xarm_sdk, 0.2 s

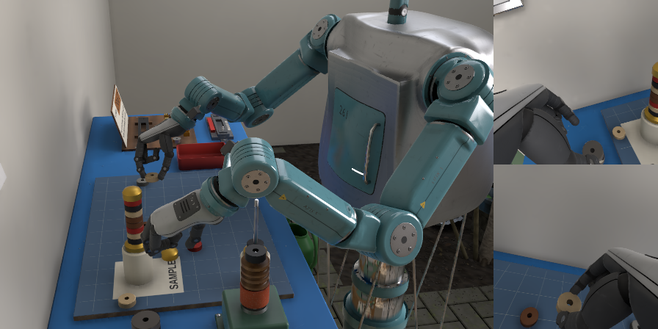R 546 -197 128, 22 36 -91, 86 -51 1, 15, tips 15 25 124, 15 67 125, 7 44 64. L 605 203 187, 0 -42 -91, -100 -1 0, 31, tips 15 -15 124, 16 -78 125, 6 -43 74. Base. Camera 784 953 696, -35 -84 -42, -93 38 1
right.set_servo_cartesian([546.1, -197.1, 127.8, 179.6, -24.8, 59.3])
right.set_gripper_position(134)
right.move_thumb(15.2, 25.1, 124.0)
right.move_index(15.2, 66.7, 125.0)
right.move_middle(6.7, 43.6, 63.7)
left.set_servo_cartesian([604.6, 202.8, 186.9, 179.9, -25.0, -89.6])
left.set_gripper_position(276)
left.move_thumb(15.2, -14.7, 124.0)
left.move_index(15.6, -78.3, 124.8)
left.move_middle(6.1, -43.5, 74.2)
base.move(0.0, 0.0, 0.0)

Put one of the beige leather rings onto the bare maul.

right.set_servo_cartesian([531.1, -151.4, 143.3, 179.8, -24.7, 69.3])
right.set_gripper_position(2)
right.move_thumb(16.4, 40.0, 120.3)
right.move_index(17.2, 52.4, 121.1)
right.move_middle(6.7, 44.7, 62.9)
left.set_servo_cartesian([604.8, 202.9, 187.1, 179.9, -25.0, -89.7])
left.set_gripper_position(277)
left.move_thumb(15.3, -14.6, 124.0)
left.move_index(15.7, -78.4, 124.8)
left.move_middle(6.1, -42.8, 74.2)
